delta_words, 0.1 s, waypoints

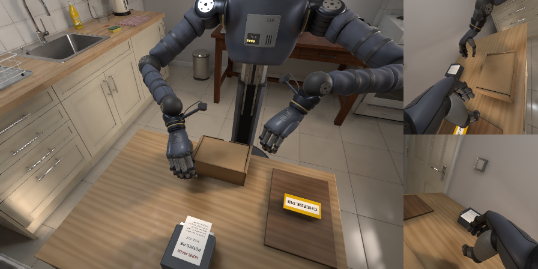R -35 549 415, 29 90 -31, -1 -33 -95, 30, tips 15 25 124, 21 70 125, 4 68 125, -12 70 122, -27 72 109. L 224 505 492, 0 100 0, 88 0 48, 29, tips 15 -24 125, 21 -68 125, 4 -69 125, -12 -70 122, -27 -72 109. Camera 680, -1 69 73, 100 1 0

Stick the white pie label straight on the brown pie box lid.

R right 8 up 2 near 37 tipnear 9 cw 11 tipleft 8 open 1t500500500i500499500m500501500r500500500l500499500 L right 33 up 12 near 20 cw 11 open 1t500500499i500499500m500499500r500500500l500499500
